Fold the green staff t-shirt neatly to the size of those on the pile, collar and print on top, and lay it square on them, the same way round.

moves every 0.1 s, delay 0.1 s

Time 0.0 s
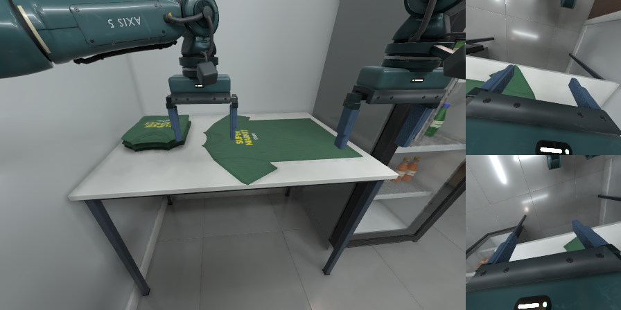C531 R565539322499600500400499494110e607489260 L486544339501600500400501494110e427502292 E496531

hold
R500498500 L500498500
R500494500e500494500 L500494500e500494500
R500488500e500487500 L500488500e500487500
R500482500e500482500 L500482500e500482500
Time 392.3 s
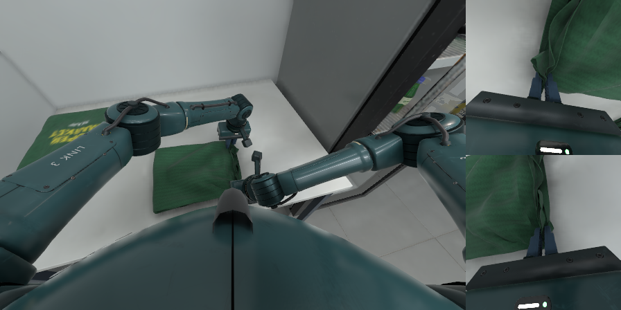C552 R505633321474583549596515525007e588558304 L497635365483598512404486476008e454556310 E500552

R500498499499500499500 L498497500500499499500
R500494500500500498500 L497492500
R500491500500500498500 L495488500500500498500
R500487500500500498500 L494484499
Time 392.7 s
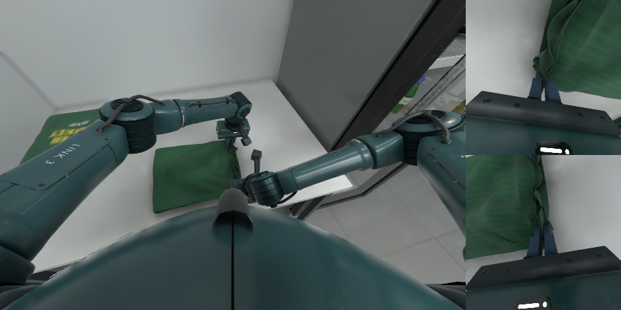C552 R505632320476584549596513525006e588557304 L496633365484598512404487475008e452555311 E500552

R500484501501500497500 L493482499501500498500
R499482500501500497500 L493480498501500497500
R497480499501500497500 L492478498500500497500
R493478499501500497500e489484508 L491476498500500497500
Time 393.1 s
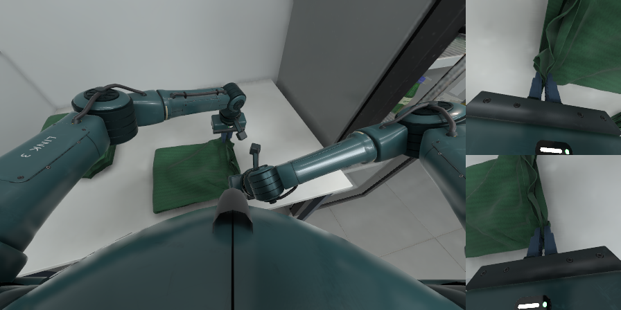C552 R505624321479584550596510525006e587554306 L493625364488598513403491476008e444551312 E500552

R490477498500500497500 L490476497501500497500
R488477498500500497500 L489477498e478484499
R488478497501500497500 L490480498500500498500e482486499
R490483498 L492484499500500498500
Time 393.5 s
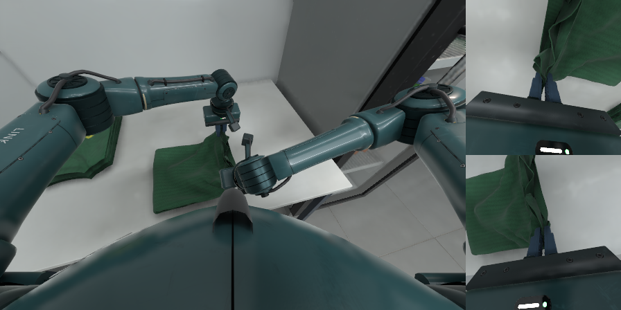C552 R501615320483585550597505525006e582548309 L489615364491599514403495476008e434546313 E500552

R493488498 L494489499
R496494499500500499500 L497494499
R499498500
hold
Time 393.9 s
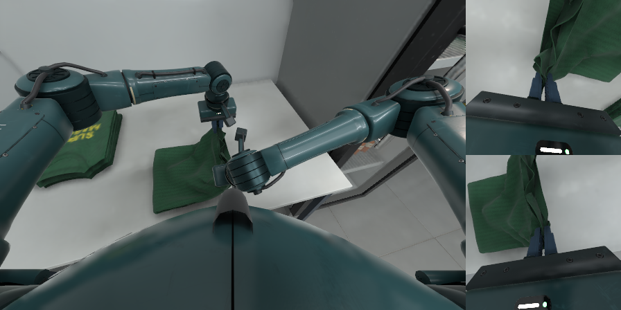C552 R498611319484585551597503525006e577545311 L487611363492599514403496476008e430543312 E500552

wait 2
R497497499 L497497500500500499500
R493493499500500499500 L494493499
R489488498 L489488498501500498500
R486485497501500498500 L487485497501500498500
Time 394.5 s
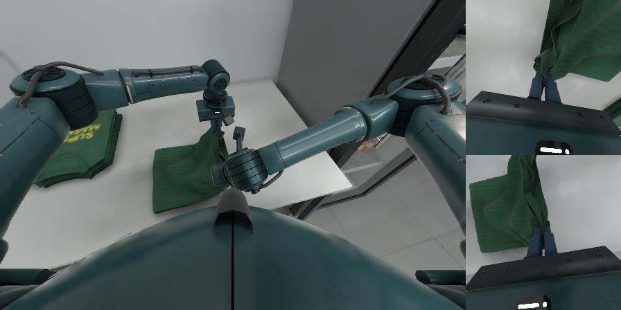C552 R496609319484585551597503525006e575544311 L485609363493599514403497475008e428542312 E500552

R483481496501500497500 L484481497501500497500
R482478496501500497500 L482478496500500497500
R482476496501500497500 L481476496500500497500
R483476496501500497500 L482476496501500497500
